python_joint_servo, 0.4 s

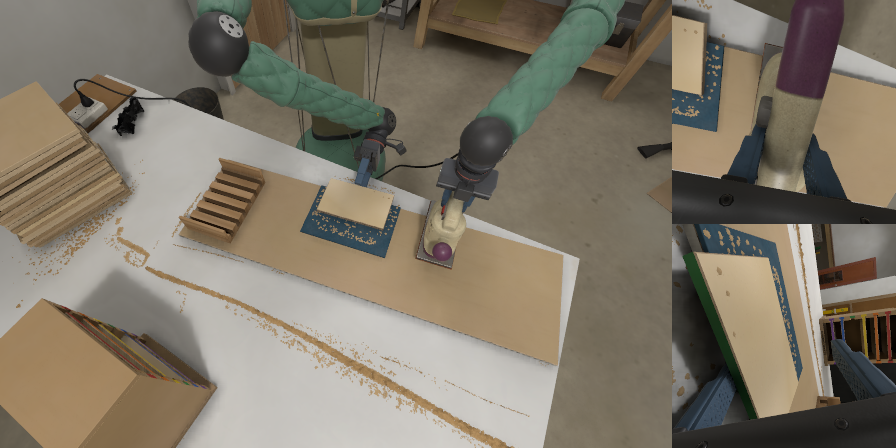R joints 89 7 -132 107 25 -107 -127, 726 16 858, 87 -39 -31, 28 -12 95, 91. L joints 89 39 -98 86 -91 81 -157, 890 214 986, 0 0 -100, 42 91 0, 34. Torso joints 743. Base. Camera 1306 -76 1669, -49 1 -87, 8 100 -3
right.servo_j([1.546, 0.115, -2.304, 1.866, 0.432, -1.871, -2.221])
right.gripper.move(0.091)
left.servo_j([1.556, 0.673, -1.710, 1.503, -1.581, 1.417, -2.742])
left.gripper.move(0.034)
torso.move(0.743)
base.move(0.000, 0.000, 0.000)

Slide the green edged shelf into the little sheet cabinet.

right.servo_j([1.546, 0.116, -2.305, 1.865, 0.432, -1.870, -2.222])
right.gripper.move(0.073)
left.servo_j([1.560, 0.674, -1.708, 1.506, -1.580, 1.422, -2.743])
left.gripper.move(0.024)
